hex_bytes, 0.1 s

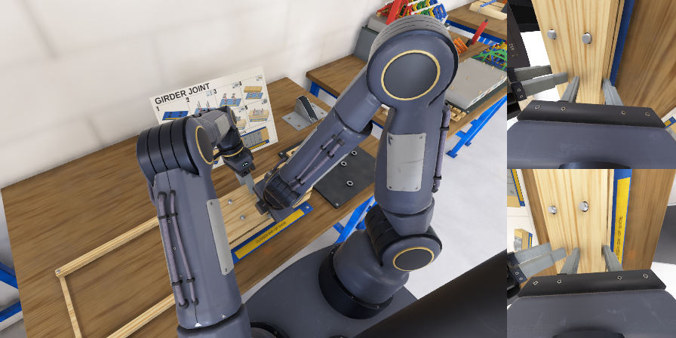R 57 659 424, -12 92 37, 59 37 -72, 45. L 4 656 494, 34 91 -25, -50 40 77, 45. Base. Camera 760, 3 76 65, 100 -3 0

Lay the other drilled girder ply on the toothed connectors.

7FA8078118008008009E48018088138008008009E7800800800
